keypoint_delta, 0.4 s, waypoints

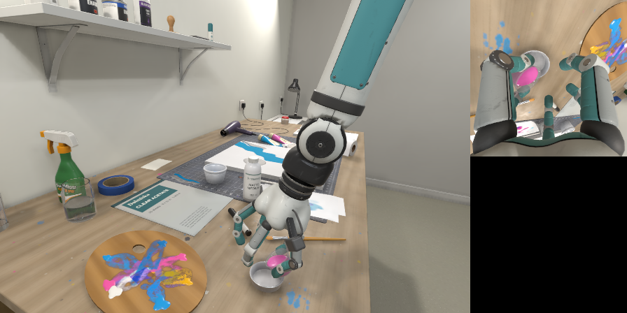R 64 334 405, -30 95 11, -53 -26 81, 74, tips 0 -50 147, 40 -13 145, 25 34 146, -25 35 146, -45 -12 147. Camera 407, 1 33 94, 100 -4 0

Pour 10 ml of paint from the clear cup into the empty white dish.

R473506510549497479537525489t500502500i502499501m501502500r499502501l503497500
